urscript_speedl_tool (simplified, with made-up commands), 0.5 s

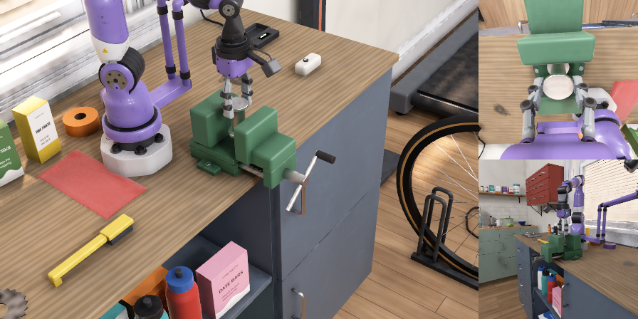R -42 677 1040, 0 100 0, -63 0 -77, 42. Camera 1697, -4 61 79, 100 6 0

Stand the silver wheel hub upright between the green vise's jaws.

speedl(in_tool([0.000, 0.001, 0.054, 0.00, 0.00, 0.00]), a=5)
rq_move(154)
